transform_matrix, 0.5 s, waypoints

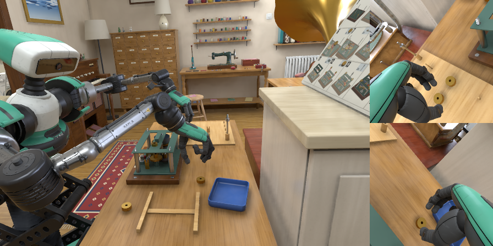R 657 -111 79, 0 1 -100, 95 33 0, 35, tips 15 22 124, 24 72 125, 7 72 125, -10 40 66, -22 39 60. L 586 241 83, 0 -1 -100, -90 43 0, 35, tips 15 -21 125, 24 -72 125, 7 -72 125, -10 -40 66, -21 -39 59. Base. Camera 689 -790 435, -8 94 -33, 100 7 -6
right matrix: -0.326 0.945 -0.004 0.657 0.945 0.326 0.008 -0.111 0.009 -0.001 -1.000 0.079; gripper: 0.035; thumb: 0.015 0.022 0.124; index: 0.024 0.072 0.125; middle: 0.007 0.072 0.125; ring: -0.010 0.040 0.066; little: -0.022 0.039 0.060
left matrix: -0.433 -0.902 -0.001 0.586 -0.902 0.433 -0.007 0.241 0.006 -0.002 -1.000 0.083; gripper: 0.035; thumb: 0.015 -0.021 0.125; index: 0.024 -0.072 0.125; middle: 0.007 -0.072 0.125; ring: -0.010 -0.040 0.066; little: -0.021 -0.039 0.059
base: 0.000 0.000 0.000

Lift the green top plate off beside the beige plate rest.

right matrix: -0.093 0.996 -0.001 0.566 0.996 0.093 -0.001 -0.042 -0.001 -0.001 -1.000 0.152; gripper: 0.036; thumb: 0.015 0.021 0.124; index: 0.024 0.071 0.125; little: -0.021 0.039 0.060
left matrix: -0.434 -0.901 -0.005 0.520 -0.901 0.434 -0.006 0.208 0.008 0.002 -1.000 0.155; gripper: 0.036; thumb: 0.015 -0.022 0.125; ring: -0.010 -0.040 0.065
